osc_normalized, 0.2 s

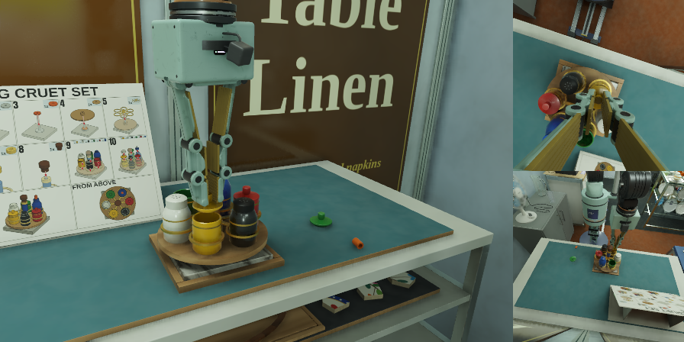R 717 242 160, -1 -1 -100, -17 98 -1, 13. Camera 174 451 381, 83 -45 -32, -47 -88 3

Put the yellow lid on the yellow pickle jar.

[0.002, 0.007, -0.019, 0.000, 0.000, 0.000, 0.89]
